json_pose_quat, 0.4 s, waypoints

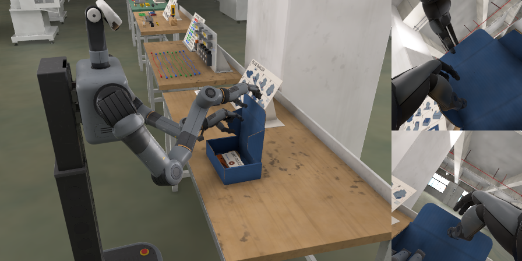R 642 -6 310, 70 15 -69, 70 2 71, 45, tips 16 16 124, 26 78 125, 6 78 124, -15 78 121. L 605 40 176, 86 -8 -50, -50 2 -87, 33, tips 17 -12 124, 27 -80 125, 6 -44 75, -13 -40 67. Base. Camera 18 -1294 907, 25 85 -46, 96 -29 -1
{"right": {"position": [0.642, -0.006, 0.310], "rotation": [0.225, 0.624, 0.677, 0.320], "gripper": 0.045, "thumb": [0.016, 0.016, 0.124], "index": [0.026, 0.078, 0.125], "middle": [0.006, 0.078, 0.124], "ring": [-0.015, 0.078, 0.121]}, "left": {"position": [0.605, 0.040, 0.176], "rotation": [0.335, -0.590, 0.632, -0.374], "gripper": 0.033, "thumb": [0.017, -0.012, 0.124], "index": [0.027, -0.080, 0.125], "middle": [0.006, -0.044, 0.075], "ring": [-0.013, -0.040, 0.067]}, "base": [0.000, 0.000, 0.000]}

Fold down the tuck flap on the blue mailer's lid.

{"right": {"position": [0.643, -0.007, 0.310], "gripper": 0.046, "ring": [-0.016, 0.078, 0.121]}, "left": {"position": [0.606, 0.038, 0.175], "rotation": [0.334, -0.591, 0.632, -0.373], "middle": [0.006, -0.044, 0.074]}}
